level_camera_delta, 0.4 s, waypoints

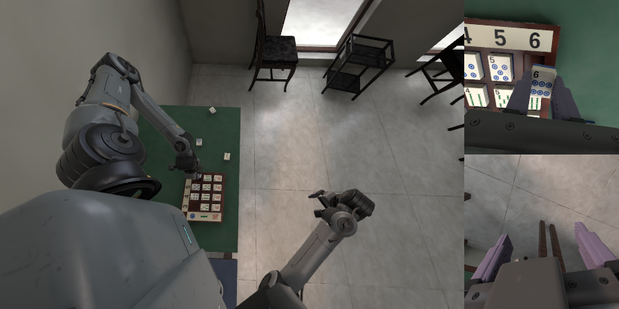R 383 710 33, 0 100 0, 51 0 -86, 94. L -186 802 201, 0 100 0, 15 0 99, 31. Base. Head 59 69. Camera 869, 0 93 36, 100 0 0

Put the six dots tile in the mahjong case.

R500500500 L494502487500488500469 B500500500
